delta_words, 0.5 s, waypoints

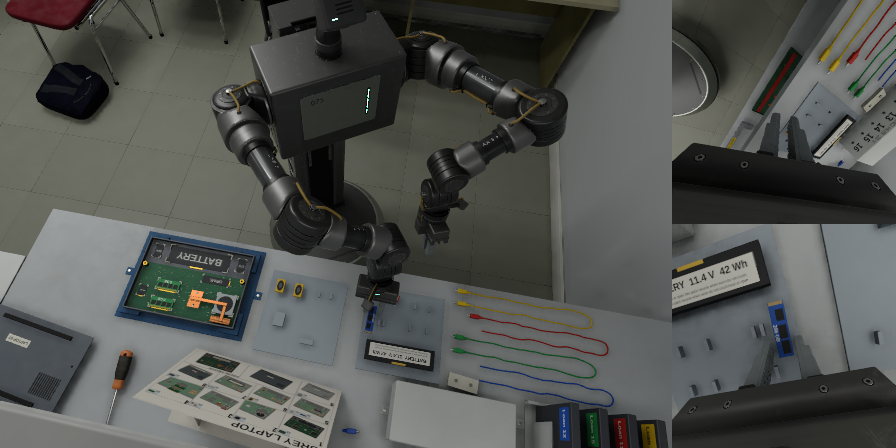R 109 1217 318, -7 95 -31, -97 0 22, 30. L 261 1116 466, 2 95 -33, 19 -32 -93, 12. Base. Camera 1239, 0 90 44, 100 0 0

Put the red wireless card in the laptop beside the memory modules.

R left 1 down 8 near 3 tipaway 0 L right 1 up 1 away 1 B500500500
